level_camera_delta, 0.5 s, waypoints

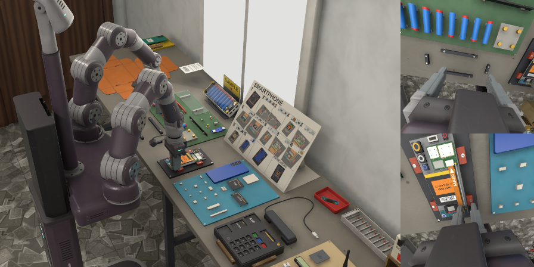R -96 1321 1654, 0 100 0, 48 0 -88, 19. L -200 1220 1951, 0 100 0, 46 0 -89, 94. Base. Camera 1354, 0 58 82, 100 0 0

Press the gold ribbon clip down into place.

R499516499500500500500 L500499499500500500500 B500500500
